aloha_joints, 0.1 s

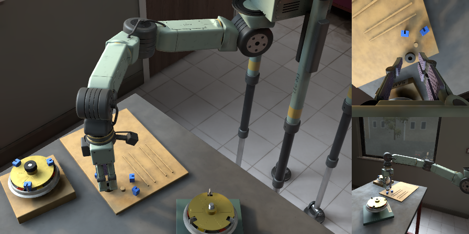R joints 7 100 -84 68 -83 99 -106, 776 291 876, 0 0 -100, 21 98 0, 39. Torso joints 575. Base. Camera 889 1048 1780, -27 -68 -68, -93 37 0
[0.122, 1.744, -1.463, 1.194, -1.446, 1.731, -1.842, 0.32, 0.575, 0.000, 0.000, 0.000]

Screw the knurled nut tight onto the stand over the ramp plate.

[0.125, 1.736, -1.469, 1.200, -1.450, 1.722, -1.840, 0.32, 0.575, 0.000, 0.000, 0.000]
